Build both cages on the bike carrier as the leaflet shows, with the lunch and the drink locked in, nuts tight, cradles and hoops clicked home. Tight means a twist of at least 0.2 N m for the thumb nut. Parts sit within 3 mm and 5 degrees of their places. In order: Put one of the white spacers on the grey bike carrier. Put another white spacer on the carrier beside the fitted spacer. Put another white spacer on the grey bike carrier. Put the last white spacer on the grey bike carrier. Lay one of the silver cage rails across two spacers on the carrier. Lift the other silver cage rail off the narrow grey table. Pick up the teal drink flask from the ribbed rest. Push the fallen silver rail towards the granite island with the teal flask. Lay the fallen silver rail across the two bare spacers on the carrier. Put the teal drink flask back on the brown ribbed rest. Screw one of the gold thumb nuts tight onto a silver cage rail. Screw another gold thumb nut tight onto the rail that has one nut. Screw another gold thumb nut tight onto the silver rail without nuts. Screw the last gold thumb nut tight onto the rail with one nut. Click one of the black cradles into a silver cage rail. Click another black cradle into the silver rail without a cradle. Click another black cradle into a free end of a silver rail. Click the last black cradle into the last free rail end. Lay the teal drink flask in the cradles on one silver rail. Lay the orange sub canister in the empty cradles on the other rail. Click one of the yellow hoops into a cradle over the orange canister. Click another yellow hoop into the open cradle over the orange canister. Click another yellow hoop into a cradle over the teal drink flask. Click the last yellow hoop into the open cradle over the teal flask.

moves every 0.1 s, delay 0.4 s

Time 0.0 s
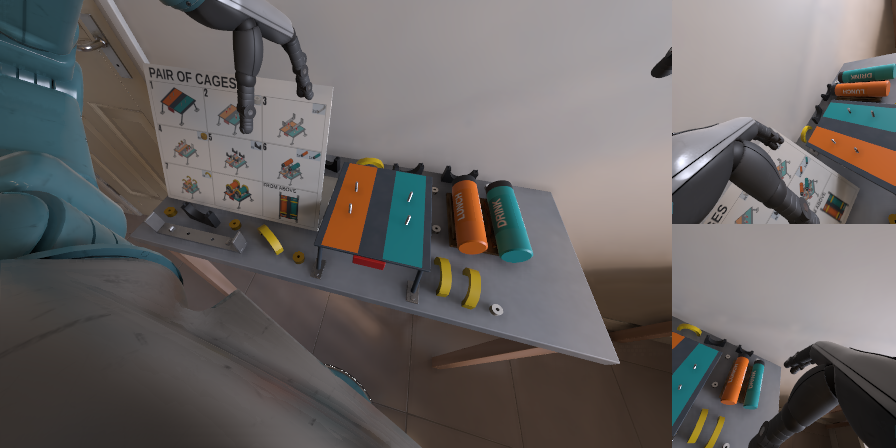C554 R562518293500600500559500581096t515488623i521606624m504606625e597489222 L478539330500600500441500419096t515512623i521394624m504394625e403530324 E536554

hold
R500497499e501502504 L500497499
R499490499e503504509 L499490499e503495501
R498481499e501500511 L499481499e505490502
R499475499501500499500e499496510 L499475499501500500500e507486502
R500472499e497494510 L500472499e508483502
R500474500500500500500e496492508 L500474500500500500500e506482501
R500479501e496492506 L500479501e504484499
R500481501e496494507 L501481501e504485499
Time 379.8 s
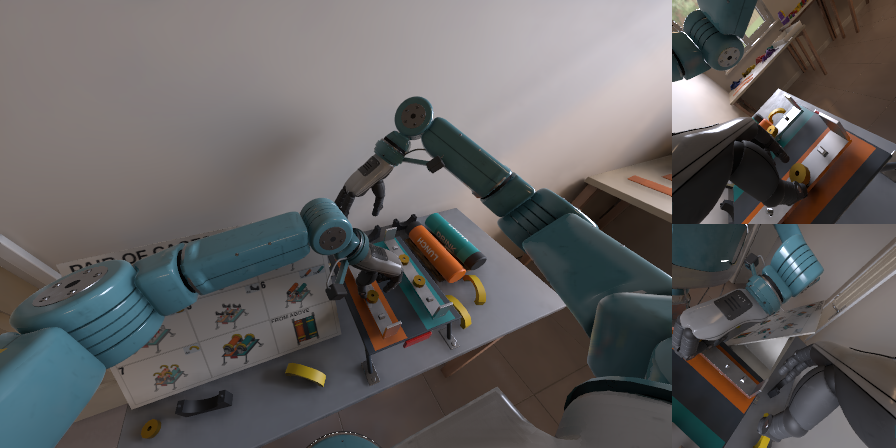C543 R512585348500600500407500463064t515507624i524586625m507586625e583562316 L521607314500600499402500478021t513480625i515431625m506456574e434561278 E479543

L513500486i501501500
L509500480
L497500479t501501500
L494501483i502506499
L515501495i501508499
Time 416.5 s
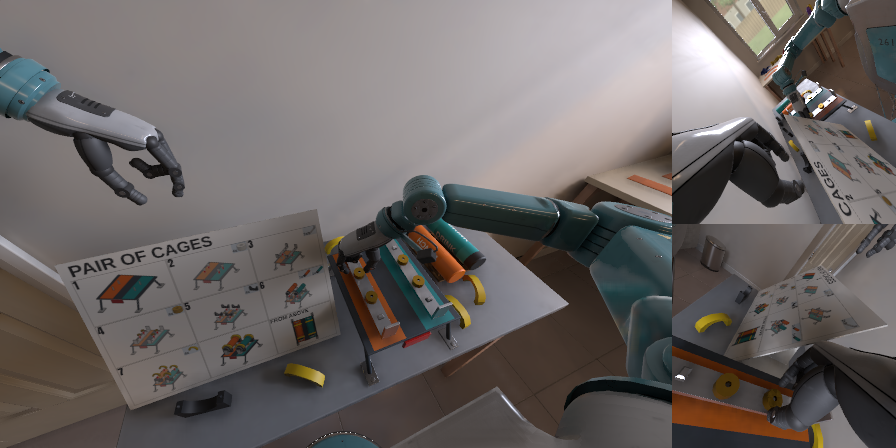C543 R509607323500600500400500504021t511520624i515568625m507543574e602560306 L432548318500600500408500461019t516478624i516430625m507457574e384525250 E479543

R507500515499486500500t498498500
R501500513499475500500e487500511
R500500505500467500500t498502500i500498500
R500500501500463500500t499505500i500496500
R500500500500465500500
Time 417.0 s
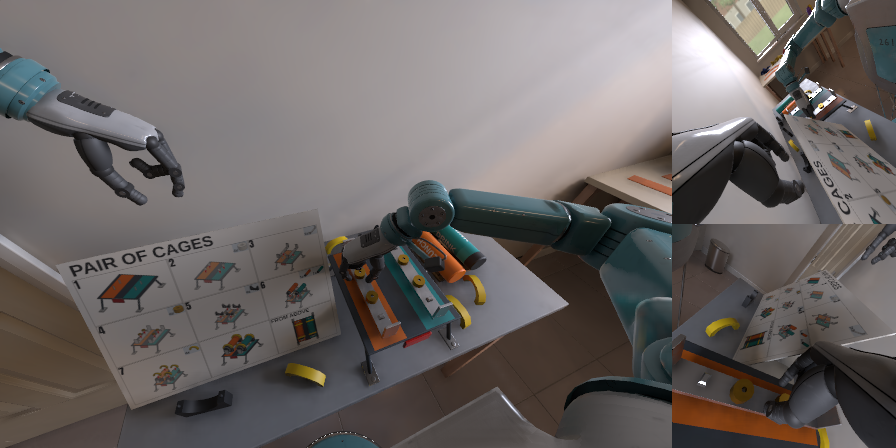C543 R512607323500600500400500498017t518525624i515570625m507543574e603559305 L432548318500600500408500461019t516478624i516430625m507457574e384525250 E479543

R499500500500478500500t500505500i500496500
Rt500504500i500496500
R500499500501499500500t500499500i500496500
R500500500t500501500i499500500
R500500500500501500500t500507498i501495498m500500499
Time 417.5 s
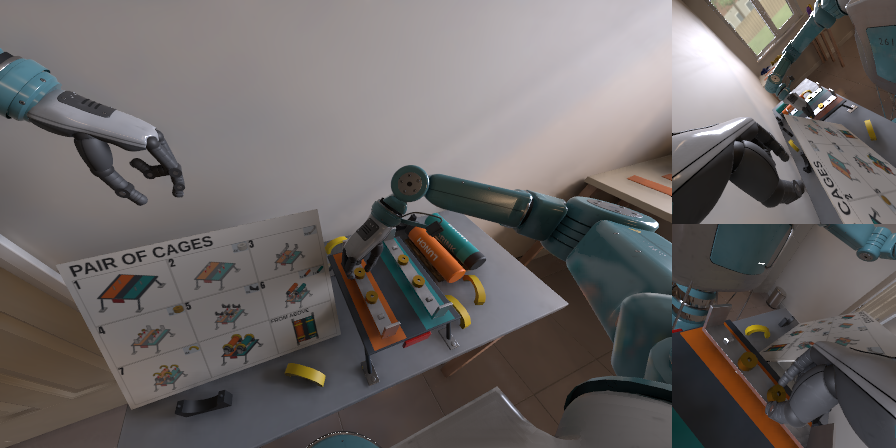C543 R512607325500600499418500443013t516528624i515567625m507543574e593561311 L432548318500600500408500461019t516478624i516430625m507457574e384525250 E479543

R500500500500506500500t501519494i503485495m500500497
R500500500500512500500t502528489i504475490
R500500500500515500500t503531487i505472488m500500497
R500499500500515500500t503530488m500500497
R500499500500515500500m500500497
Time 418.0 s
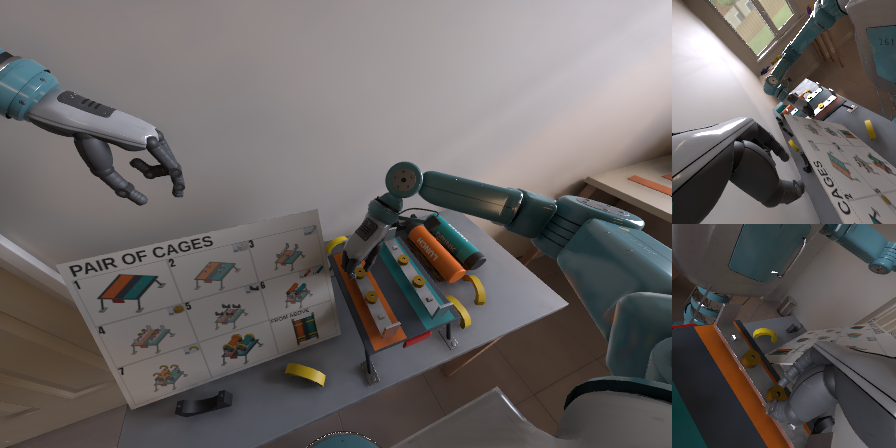C543 R512607325500600500419500442011t516529625i515565625m507543574e594561311 L432548318500600500408500461019t516478624i516430625m507457574e384525250 E479543

R499500500500515500500t506531487i506471487m500500497
R500499501500515500500t507534485i506469486m500500497
R500499501500515500500i506470486m500500497
R500500501500516500500m500500497
R500500501500516500500t508534485m500500497
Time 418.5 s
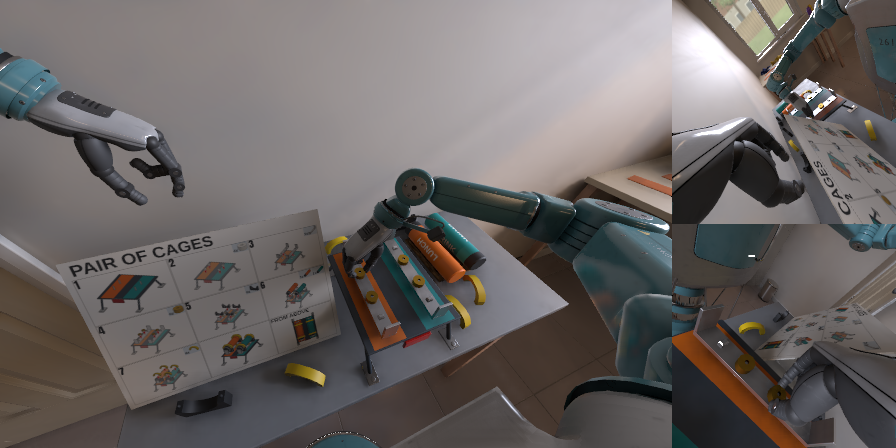C543 R512607324500600500406500466008t513531624i515563624m507544569e599560308 L432548318500600500408500461019t516478624i516430625m507457574e384525250 E479543

R500500501501515500500e508494496
R500499501501515500500
R500499501500515500500t510534485m500501498
R500500501500515500500
R500500501500516500500
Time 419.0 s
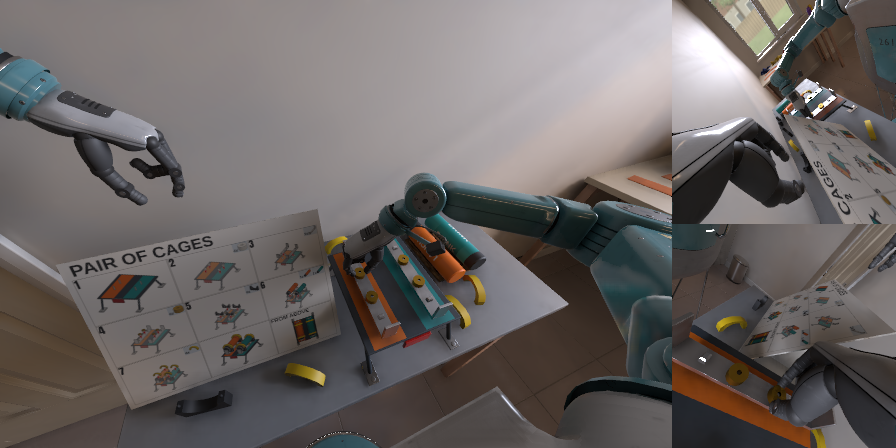C543 R512607324500600499400500493008t512531624i516563625m507544565e603558305 L432548318500600500408500461019t516478624i516430625m507457574e384525250 E479543

R500500501500516500500
R500500501500515500500
R501499501500515500500t511535484
R501499501500516500500
R500500501500515500500t513534484
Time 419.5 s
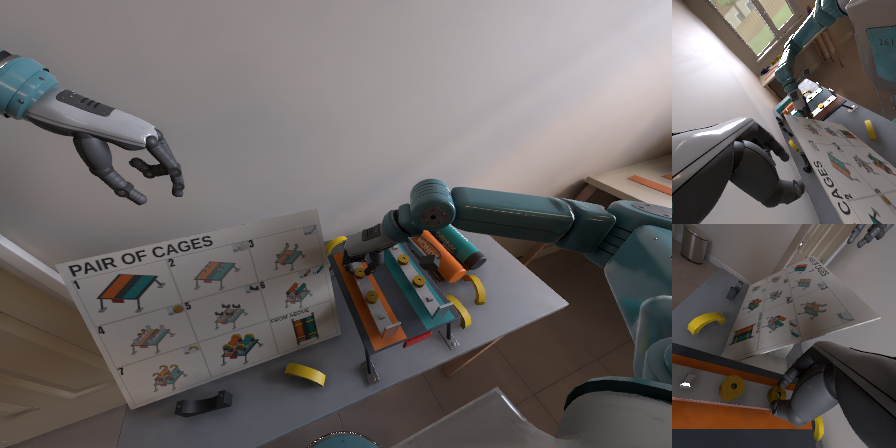C543 R512607324500600500402500521008t511531624i516562624m507545563e606558304 L432548318500600500408500461019t516478624i516430625m507457574e384525250 E479543

R500500501501512500500
R501499501501508500500
R500499501500506500500
R500500501500505499500t514535484
R500500500500505499500
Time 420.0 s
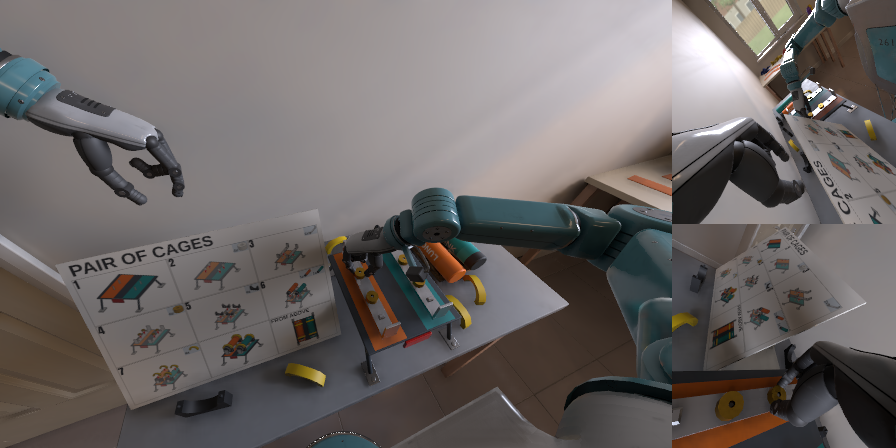C543 R512607324500600500411500546008t511531624i516562625m507545562e606559303 L432548318500600500408500461019t516478624i516430625m507457574e384525250 E479543

R500500500500505500500
R500500500500504500500
hold
Rt515535484i505471487
hold
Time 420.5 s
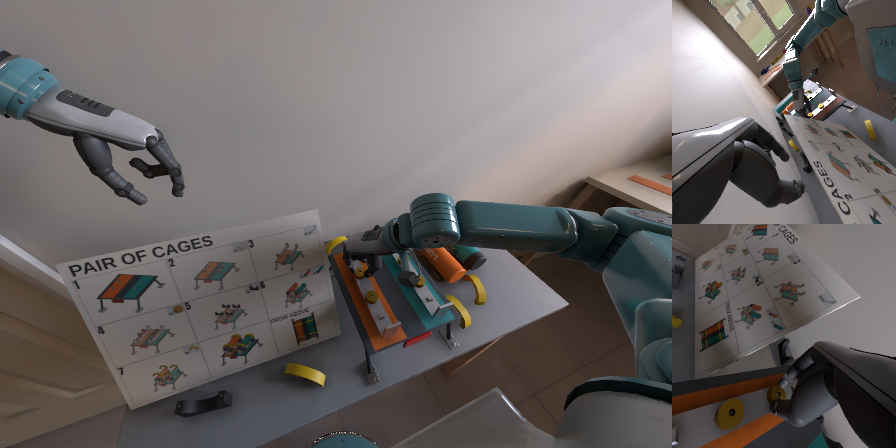C543 R512607325500600500416500555008t511531624i516562625m507545562e605560303 L432548318500600500408500461019t516478624i516430625m507457574e384525250 E479543

R501499500500502500500
R501500500499509500500
R500500500500515500500
R500499500500512500500
Rt515535483
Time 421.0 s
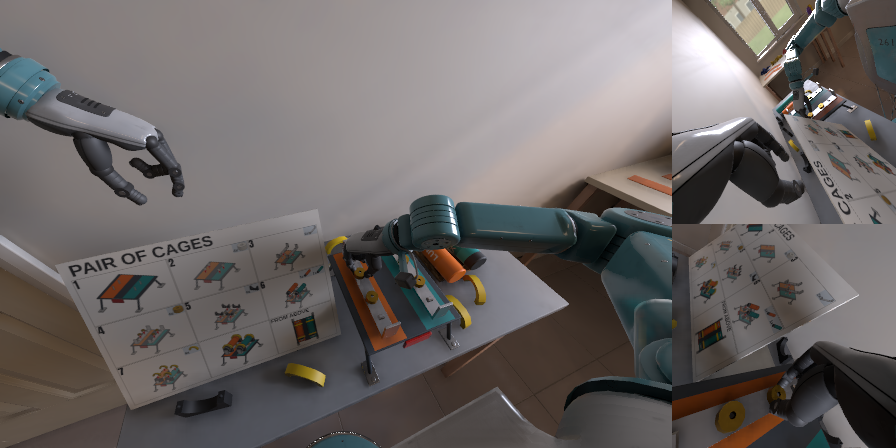C543 R512607325500600500417500556008t512531624i516563625m507545562e605560303 L432548318500600500408500461019t516478624i516430625m507457574e384525250 E479543

hold
hold
R500500500500509499500
R500500500500515500500
R500499500500512500500
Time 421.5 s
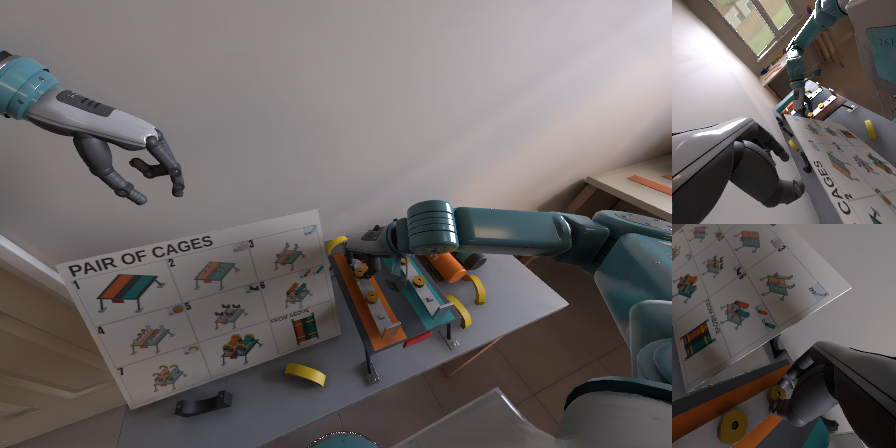C543 R512607325500600500426500567008t512531624i516563625m507545562e604562304 L432548318500600500408500461019t516478624i516430625m507457574e384525250 E479543

Rt516535483
hold
hold
Rt509519494i502485495
Rt499500500i500499500
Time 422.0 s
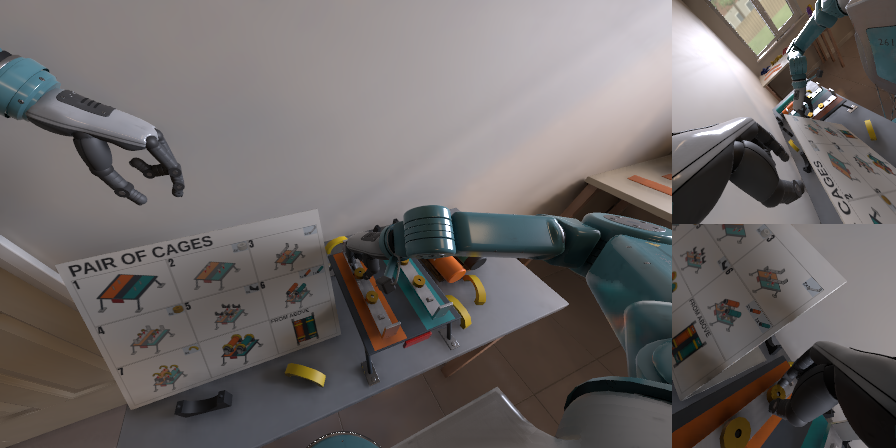C543 R512607325500600500436500577008t513531624i516563625m507545562e601564305 L432548318500600500408500461019t516478624i516430625m507457574e384525250 E479543

Rt500499500i500501500
Rt501499500i500502500
Rt502499500i500502500
Rt501498500i500502500
Rt502492500i500506500m500499504
Rt502493500i499506500m500498507
Rt502496500i500504500m499499509
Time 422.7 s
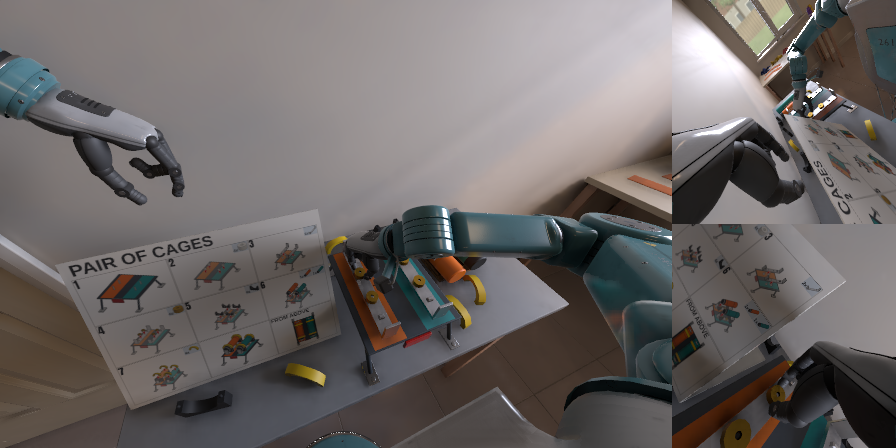C543 R512607325500600500437500577012t512528624i516566625m507545562e601564305 L432548318500600500408500461019t516478624i516430625m507457574e384525250 E479543

Ri499500500
Rt501501500i500499500m499501505
Rm500500502
Rm500500502
hold
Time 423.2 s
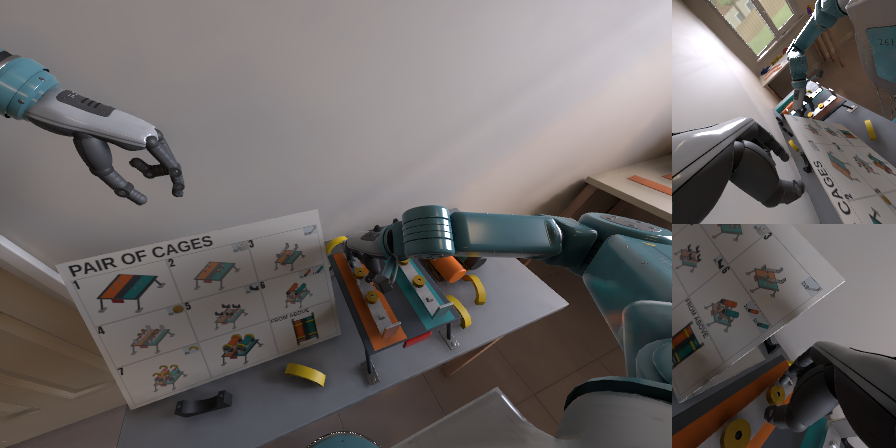C543 R512607325500600500437500578021t514522624i515572625m506543571e601564305 L432548318500600500408500461019t516478624i516430625m507457574e384525250 E479543

hold
R501493501500494500500t500494500i500506500
R502486502500488500500t500488500i500512500
R504482504501484499500t500483500i500516500
R505482506501482499500t500481500i500518500
R505482509501482499500t500481500i500518500e508482498
R505482512502483499500t500485500i500514500
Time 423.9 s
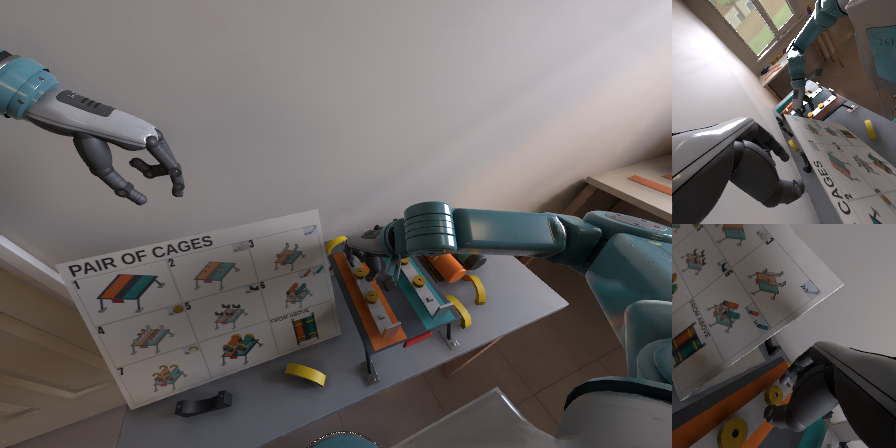C543 R513604325500600500430500572027t515518624i515576625m506543574e603561305 L432548318500600500408500461019t516478624i516430625m507457574e384525250 E479543

R505484515503483498500
R505485517503482498500
R505488519503482499500
R504490521504482499500
R504493523505483499500
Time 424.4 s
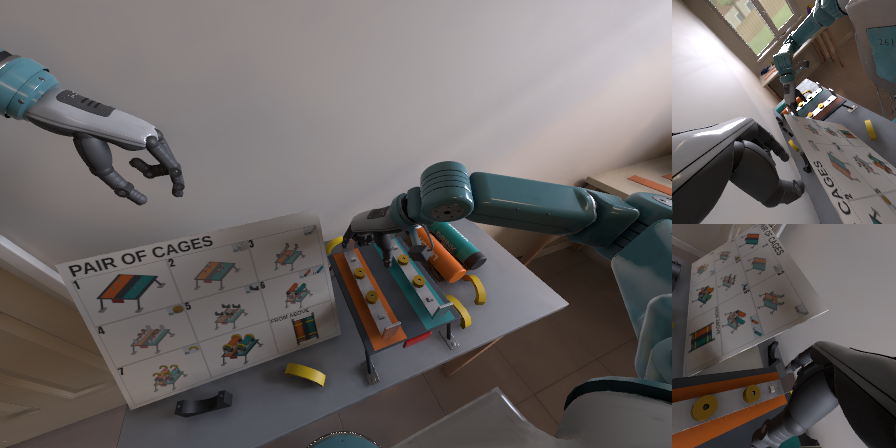C543 R515594331502600504411500546065t515492624i515601625m506543574e607553304 L432548318500600500408500461019t516478624i516430625m507457574e384525250 E479543

R504496524505483499500
R504501526504482499500
R505504527505482499500
R505509528505483500500
R505513529505483500500
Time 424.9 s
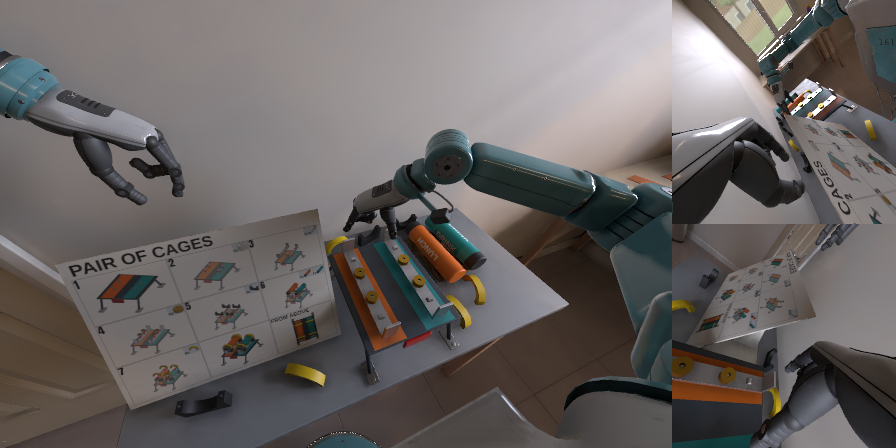C543 R517589342502599512401500515065t515492624i515600626m506543574e605552306 L432548318500600500408500461019t516478624i516430625m507457574e384525250 E479543

R506518529505482500500
R507522529505482501500
R508527528504483501500
R508530528504483501500
R509533526504482501500
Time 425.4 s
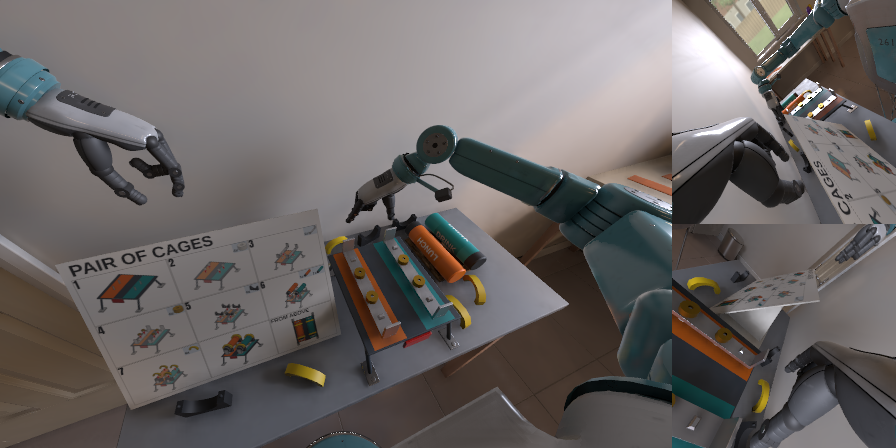C543 R520595358496598519402500482065t515492624i515600626m506543574e598556310 L432548318500600500408500461019t516478624i516430625m507457574e384525250 E479543

R509534522504482501500
R508530516503485500500
R506523510502488500500
R503512505501492500500
R501504502
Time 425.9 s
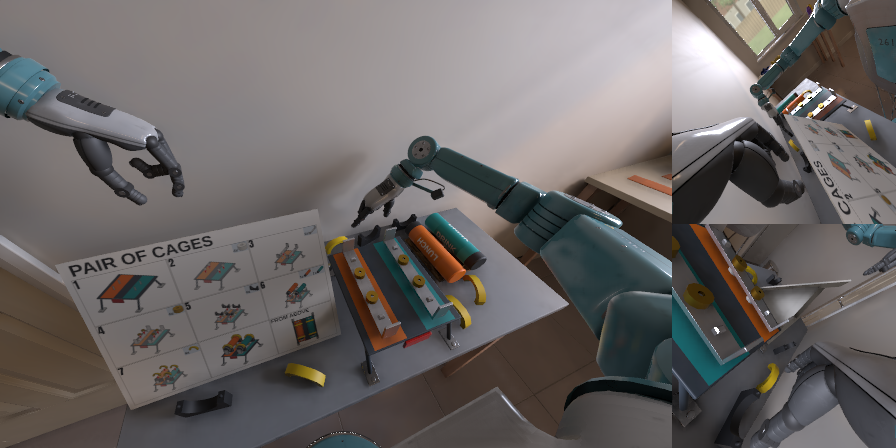C543 R524611372486596522413499451065t515492624i515600626m506543574e585563315 L432548318500600500408500461019t516478624i516430625m507457574e384525250 E479543

hold
hold
R500507500
R500514500
R500517500e495503500
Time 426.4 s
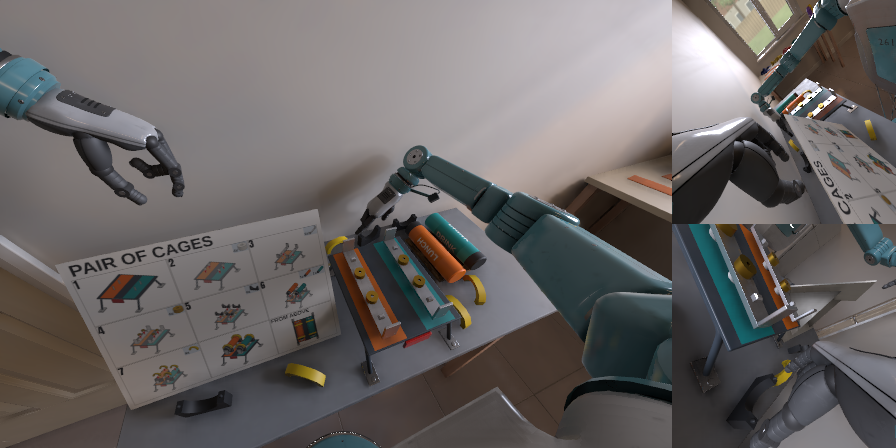C543 R525617375483596522419499441064t515492624i515600626m506543574e578564317 L432548318500600500408500461019t516478624i516430625m507457574e384525250 E479543

R500517500t500503500i500500499e495502500
R500513500t500504501i500498500e496503500
R500509500t500516503i500486503m500500498
Rt500501500i500501499m500500501
Rt500513501i500492501m500500499
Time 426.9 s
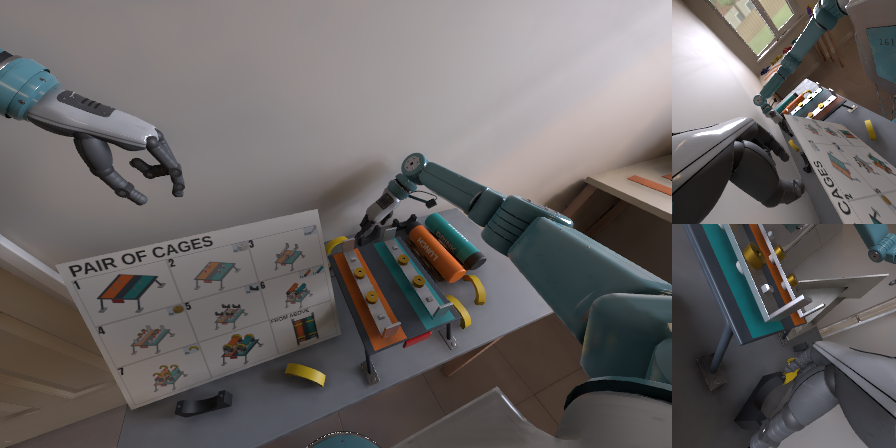C543 R525624375483596522419500441064t515493624i515599626m506543574e576566317 L432548318500600500408500461019t516478624i516430625m507457574e384525250 E479543

R500502500t501528501i501478501m500500497
Rt502538499i502467500
Rt502538499i502468499m500500497
Ri502469499m500500497
Ri502470499m500500497
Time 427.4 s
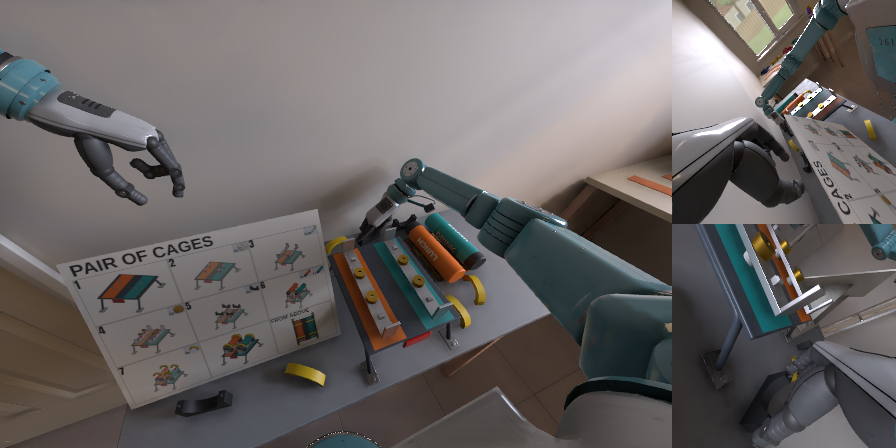C543 R525626375483596522419499441055t515498625i515592627m506543572e575567317 L432548318500600500408500461019t516478624i516430625m507457574e384525250 E479543

Ri502470499m500500497
hold
R501500500i502470499m500500497
R501490499
R502477498501501499500
R503462494500502499500i501471499m500501498
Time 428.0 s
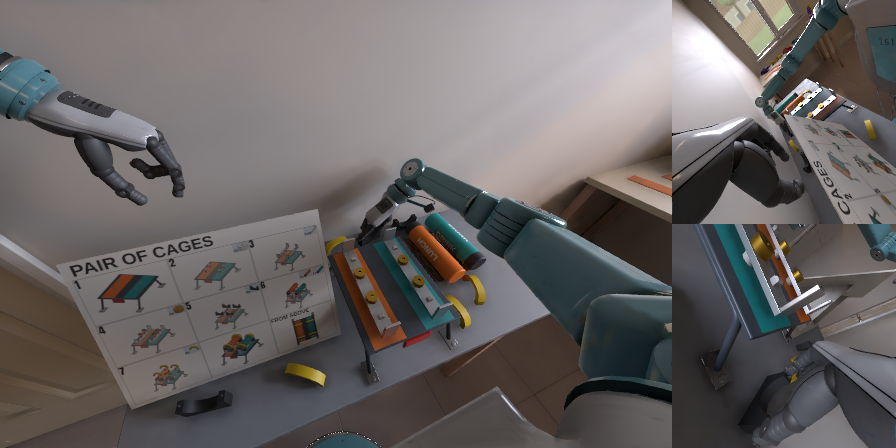C543 R525626375483596522419499441054t515498625i515590628m506543567e575567318 L432548318500600500408500461019t516478624i516430625m507457574e384525250 E479543

R505454490500503500500
R506451486500504500500
R508452482500504500500
R510453478499505501500e531481488
R512456475499506501500e533481484
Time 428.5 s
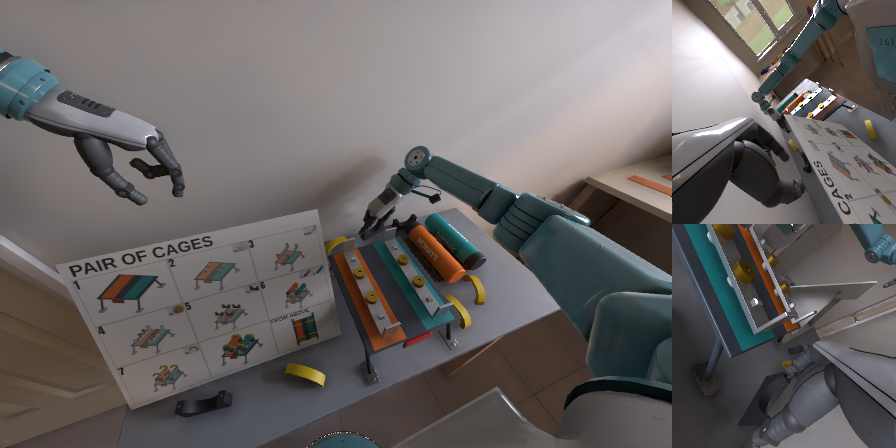C543 R526612372485596523418500443055t515497625i515589628m506544563e584562316 L432548318500600500408500461019t516478624i516430625m507457574e384525250 E479543

R514465469499508501500e536483478
R515476463499510501500
R512498461499511501500
R507519463499510501500
R502527475500508500500
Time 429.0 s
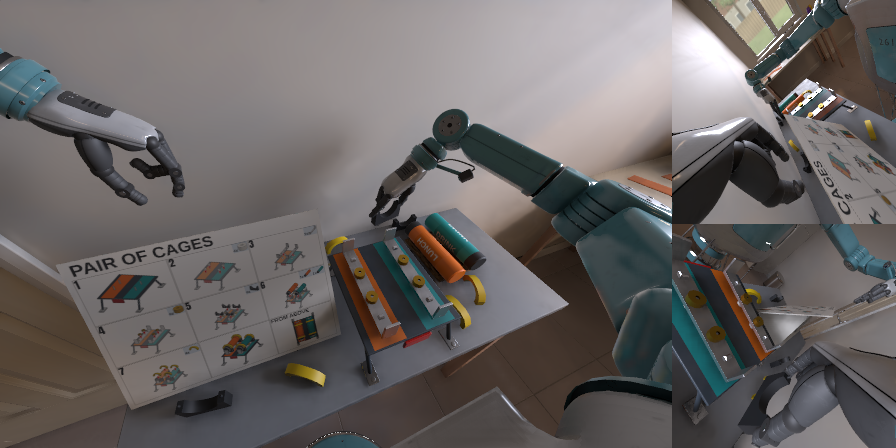C543 R532588360487596524412500453055t515497625i515589628m506544563e602553308 L432548318500600500408500461019t516478624i516430625m507457574e384525250 E479543

R499524487500505500500
R498514495
hold
hold
hold
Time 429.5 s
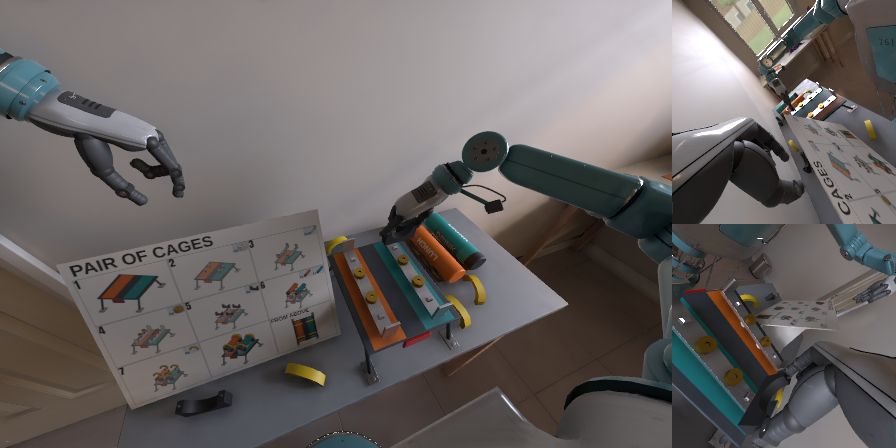C543 R536595344491596526405499468055t515497625i515589628m506544563e615550296 L432549318500600500408500461019t516478624i516430625m507457574e384525250 E479543

hold
hold
R500500501
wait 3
R500503500500500501500
R500507500
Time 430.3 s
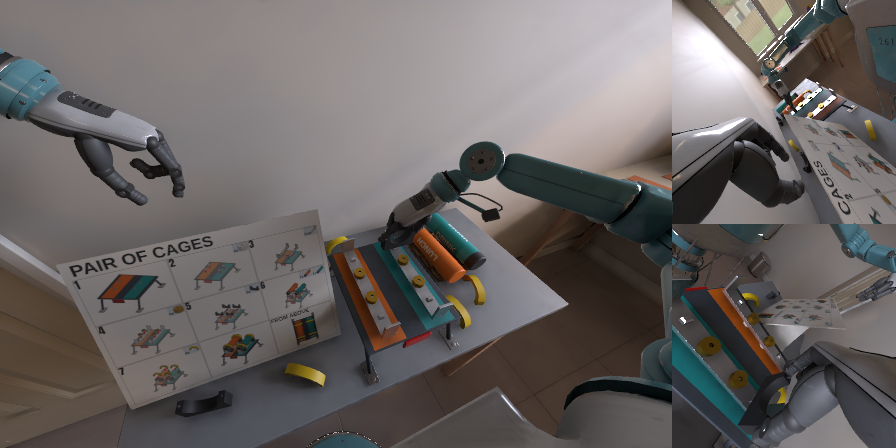C543 R536596344490596526405499468055t515497625i515589628m506544563e615550295 L432548318500600500408500461019t516478624i516430625m507457574e384525250 E479543

R500508500500500501500
R499507500
R500508500
R500510500
R500511500
R501515501
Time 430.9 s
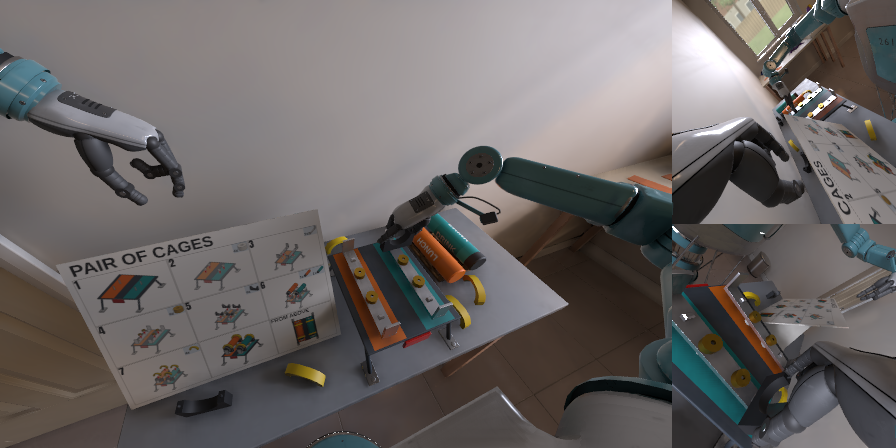C543 R535599344489596526405497468055t515497625i515589628m506544563e615551295 L432549318500600500408500461019t516478624i516430625m507457574e384525250 E479543

R501515501i502470499m500501499
hold
hold
R501509502
R501505502
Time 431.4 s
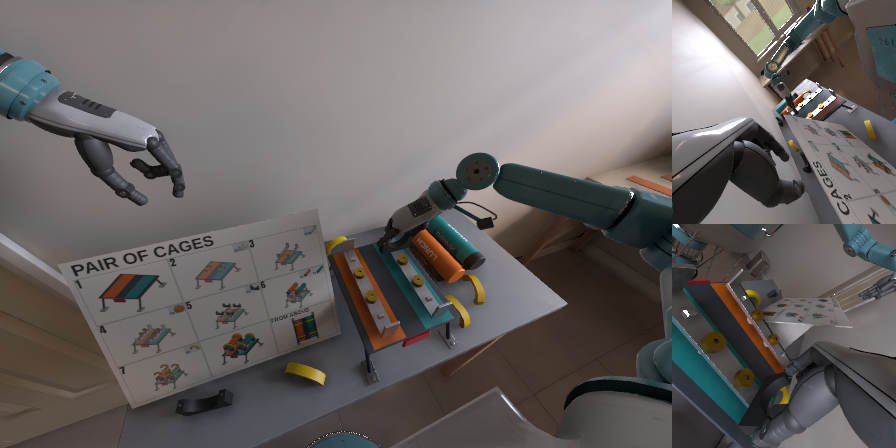C543 R535601345488596527405497469055t514497625i514589628m506544563e615551296 L432549318500600500408500461019t516478624i516430625m507457574e384525251 E479543

R501501502
R501498502499500500500
R500497502
hold
hold
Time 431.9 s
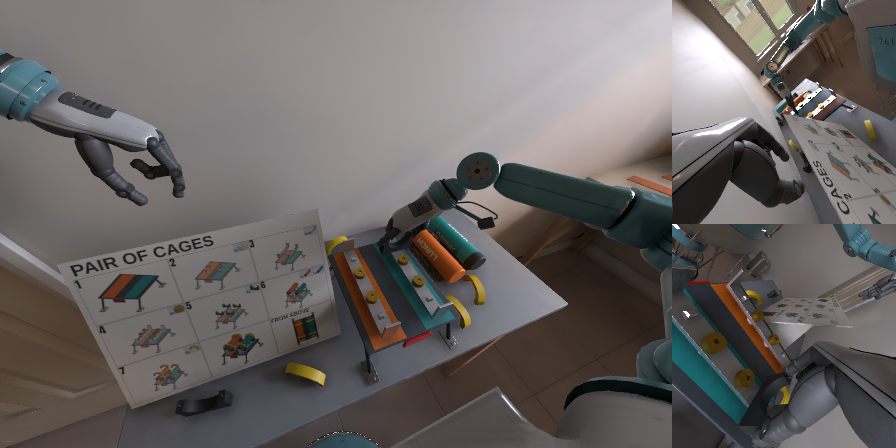C543 R535600344489596526405498468056t515497625i515589628m506545562e615551295 L432549318500600500408500461019t516478624i516430625m507457574e384525250 E479543

R501499501t500520502i500485501
Rt499500500i500501500
R501500501t500499500i500501500
Rt500499500i500502500
R500500501t500498500i500502500
Rt500498500
R500494500t500497499
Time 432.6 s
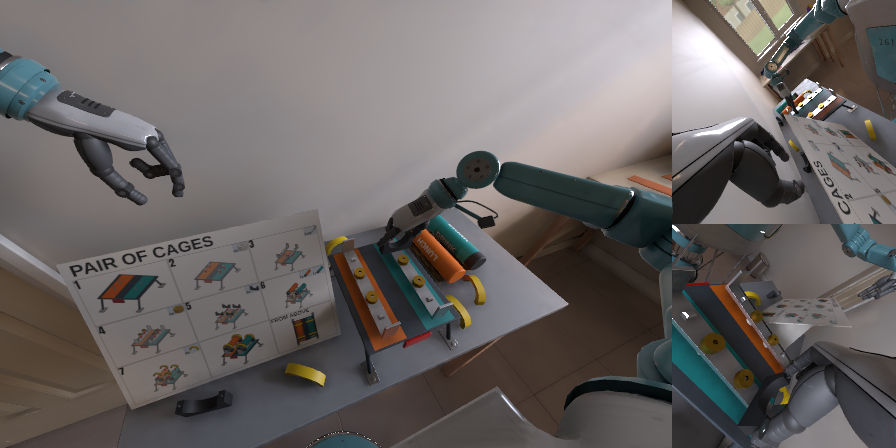C543 R535600344489596525405497469057t515495625i516590628m506545562e615551295 L432548318500600500408500461019t516478624i516430625m507457574e384525250 E479543

R500488500t499501500i499508498m500498512
R500486500t500511502i500498500m500498511
R500488500t500502500i500506498m500499510
R500493499t500510502i500494501m500501502
Rt500495499i500506499m500500502
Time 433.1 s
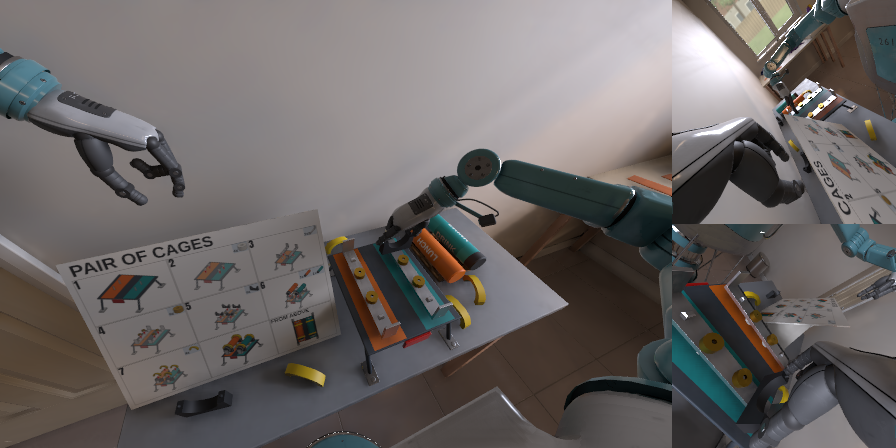C543 R535598344489596526405497469062t516492624i516594627m506544564e615550295 L432548318500600500408500461019t516478624i516430625m507457574e384525250 E479543

Rt500496499m500500501
hold
R499499501t500499499i500501499
R493492502499502500500t500503500i500498500
R484485504498503499500t500503500i500498500
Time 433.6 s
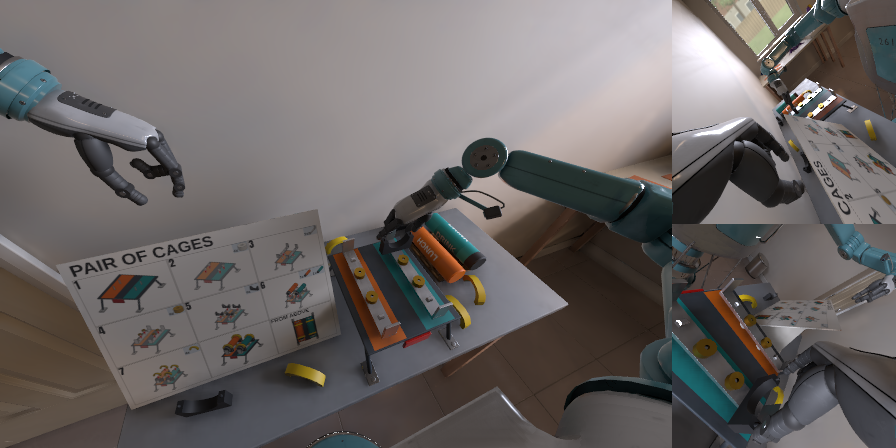C543 R535594344489596526405497469059t515496625i515598626m506543574e615550295 L432548318500600500408500461019t516478624i516430625m507457574e384525250 E479543

R470487508497504498500i500501499
R457494512495505498500i500504498e467509532
R451502514494505498500
R451508513495505498500i500506498
R452513511495505498500t500499500i500507498
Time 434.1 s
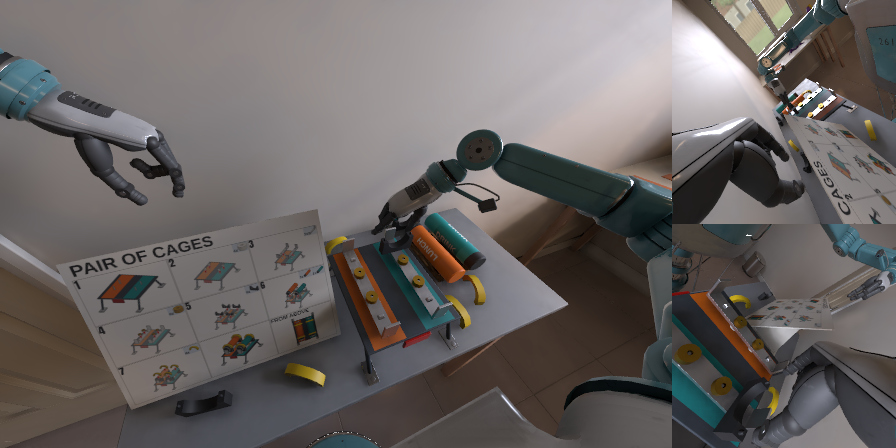C543 R528590346491597523404498472056t515497625i516593627m506543574e610552301 L432548318500600500408500461019t516478624i516430625m507457574e384525250 E479543

R452516511495505499500t500496500
R453519510495504499500t500495500i500507498
R454522508495504499500
R455525505495505499500
R456527503495505499500
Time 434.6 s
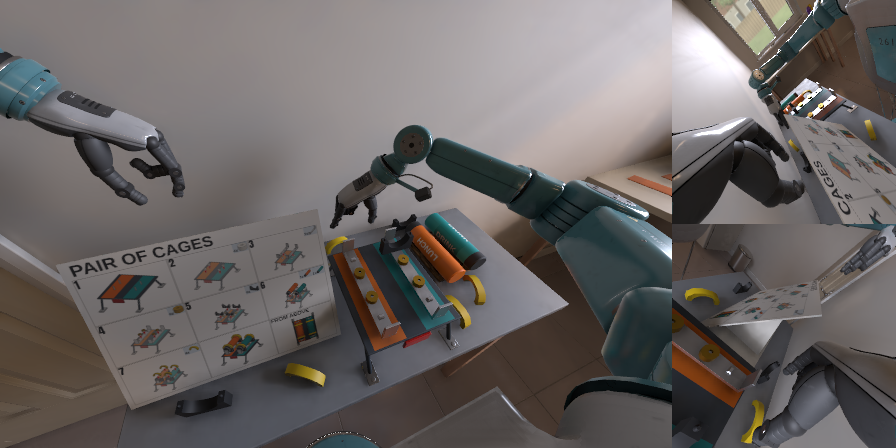C543 R503595352497599513402499482058t515496624i516595627m506543574e587557316 L432548318500600500408500461019t516478624i516430625m507457574e384525250 E479543

R460530500496504499500e462510504
R464531497496504500500e466510501
R475527496497503500500
R485522496499502500500
R494513498
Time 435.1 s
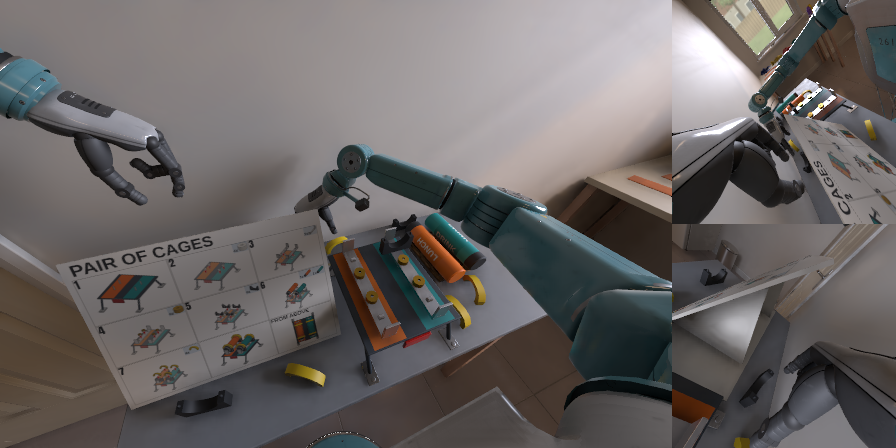C543 R479608354500600503401500489063t515492624i516597626m506543574e563563321 L432548318500600500408500461019t516478624i516430625m507457574e384525250 E479543

R498504500500501500500
hold
hold
R501507500
R501514501500501501500
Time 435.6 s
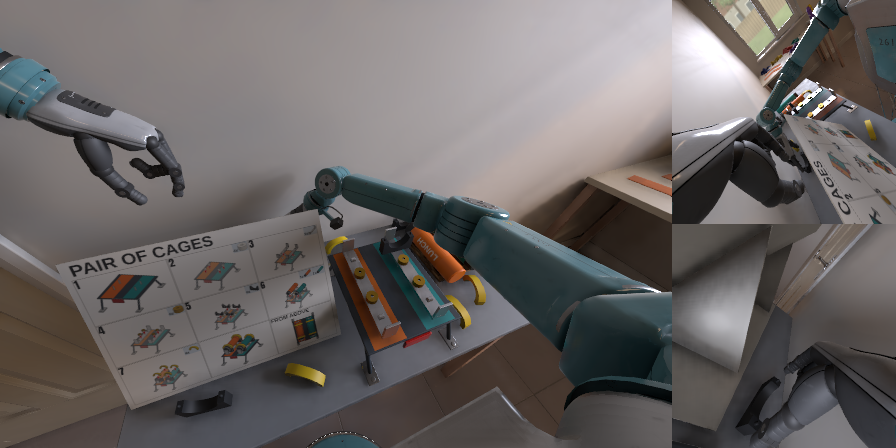C543 R471617352500600500400500493063t515492624i516597626m506543574e556567320 L432548318500600500408500461019t516478624i516430625m507457574e384525250 E479543

R500518501
R500517501500500500500t500502500i500502499
R500513500t500504501i499500500
R500509500t500516503i500488502m500500498
R500505500t500501500i500502499m500501500
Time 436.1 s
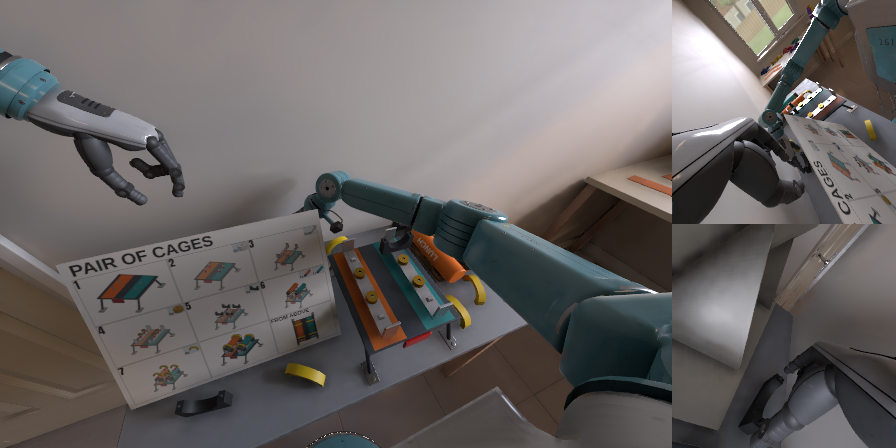C543 R471622352500600500400500494063t515492624i516597626m506543574e555569319 L432548318500600500408500461019t516478624i516430625m507457574e384525250 E479543

Rt500512501i500491501m500500499
Rt501526500i501477501m500500497
Rt501536499i501465500
Ri502466500m500500497
Rt501535497i502465498m500500497
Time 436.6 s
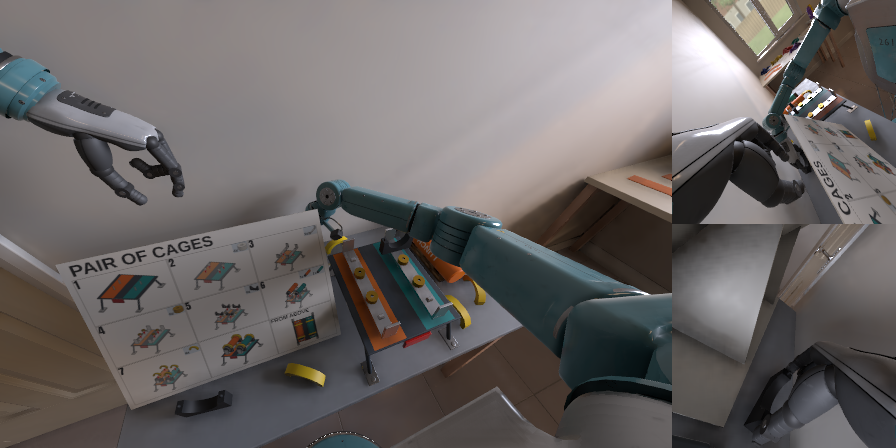C543 R471626353500600500400500494055t515499626i515594627m506544574e554571318 L432548318500600500408500461019t516478624i516430625m507457574e384525250 E479543

R500500500m500500497
Rt502535497m500500497
Rt502536497i502467498m500500497
R500498500
R501488500m500500497
R504476500500498500500
